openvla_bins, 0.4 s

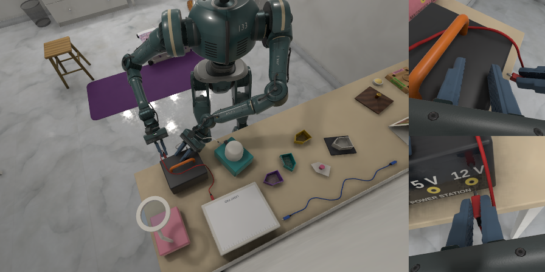R -200 88 1025, 37 92 14, -91 39 -17, 11. L -112 94 949, -62 77 19, -66 -63 42, 30. Base. Camera 962, -6 -51 -86

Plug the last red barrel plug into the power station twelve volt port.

135 138 125 128 128 128 1 128 130 130 128 128 128 69 128 128 128
